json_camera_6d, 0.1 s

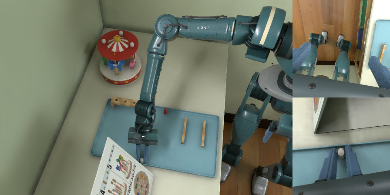R -17 237 1139, -6 94 33, -100 -7 4, 17. L 425 146 885, 1 58 82, -91 -33 24, 110. Base. Camera 1870, -1 -58 -82
{"right": {"position": [-0.017, 0.237, 1.139], "rotation": [-0.062, 0.331, -0.942, -0.996, -0.075, 0.039], "gripper": 0.017}, "left": {"position": [0.425, 0.146, 0.885], "rotation": [-0.404, 0.748, -0.526, -0.915, -0.327, 0.239], "gripper": 0.110}, "base": [0.000, 0.000, 0.000]}

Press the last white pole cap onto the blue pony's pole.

{"right": {"position": [-0.017, 0.237, 1.139], "rotation": [-0.062, 0.331, -0.941, -0.996, -0.074, 0.040], "gripper": 0.000}, "left": {"position": [0.425, 0.146, 0.885], "rotation": [-0.405, 0.748, -0.526, -0.914, -0.327, 0.239], "gripper": 0.110}, "base": [0.000, 0.000, 0.000]}
